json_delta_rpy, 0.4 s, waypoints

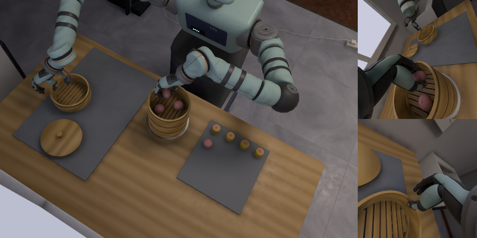R 686 -383 889, 0 0 -100, 71 -71 0, 28, tips 13 19 105, 18 60 105, 3 60 105. L 508 26 984, 0 0 -100, -67 74 0, 23, tips 13 -22 104, 18 -58 105, 3 -58 105. Base. Camera 1006 289 1916, -41 -17 -89, -50 86 7

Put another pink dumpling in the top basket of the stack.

{"right": {"position": {"x": 0.2, "y": 0.2, "z": -0.3}, "thumb": {"thumb_x": 0.1, "thumb_y": -0.1, "thumb_z": -0.3}, "index": {"index_x": 0.0, "index_y": -0.5, "index_z": -0.3}, "middle": {"middle_x": -0.6, "middle_y": 0.1, "middle_z": 0.7}}, "left": {"position": {"x": 0.4, "y": 1.6, "z": -20.5}, "grip": 0.11, "thumb": {"thumb_x": 1.1, "thumb_y": -8.4, "thumb_z": -1.9}, "index": {"index_x": -0.3, "index_y": 6.4, "index_z": -1.5}, "middle": {"middle_x": 0.0, "middle_y": 1.2, "middle_z": -0.8}}, "base": {"forward": 0.2, "left": -0.1, "turn_left": 0.0}}
